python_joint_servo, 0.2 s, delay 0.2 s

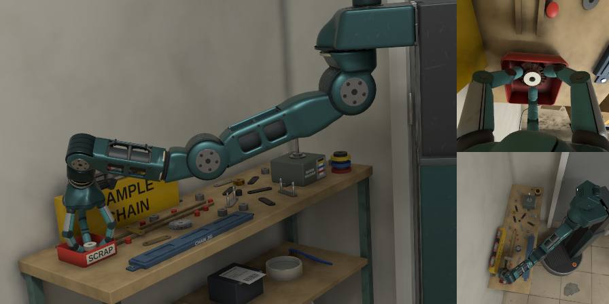R joints -20 64 42 -38 -93 -112, 670 144 29, 0 0 -100, -59 81 0, 42, tips 0 -29 150, 26 15 151, -25 15 151. Torso joints 552. Base. Camera -13 1513 571, 23 -94 -23, -97 -22 -8
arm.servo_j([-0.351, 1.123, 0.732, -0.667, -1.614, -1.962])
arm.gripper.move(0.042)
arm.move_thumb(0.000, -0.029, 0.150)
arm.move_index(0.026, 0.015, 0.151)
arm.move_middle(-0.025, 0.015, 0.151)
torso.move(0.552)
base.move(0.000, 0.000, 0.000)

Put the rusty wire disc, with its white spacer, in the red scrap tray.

arm.servo_j([-0.351, 1.123, 0.714, -0.667, -1.600, -1.951])
arm.gripper.move(0.027)
arm.move_thumb(0.000, -0.021, 0.148)
arm.move_index(0.011, 0.007, 0.145)
arm.move_middle(-0.011, 0.007, 0.146)
